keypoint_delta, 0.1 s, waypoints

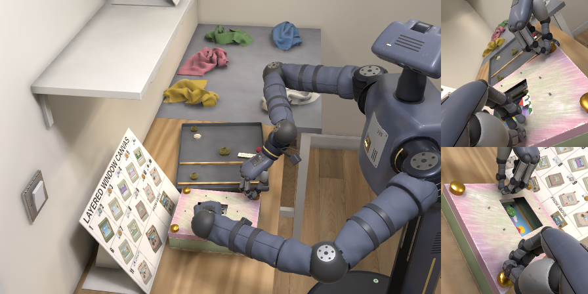R 86 1078 1243, -1 100 0, -92 -1 -38, 0, tips 27 53 117, 22 59 125, 6 54 123, -10 42 56, -22 41 51. L -36 1079 1097, 0 96 27, -2 27 -96, 2, tips 16 -40 124, 24 -56 125, 6 -56 125, -10 -40 67, -22 -39 60. Base. Camera 1165, -1 59 81, 100 2 0

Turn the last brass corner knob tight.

R502503500529500512471499487t487468507i501510500m501516502r500498507l501498506 L501514501500506478501497516t496520503i500500500m500500500r500500500l500500500 B500500500
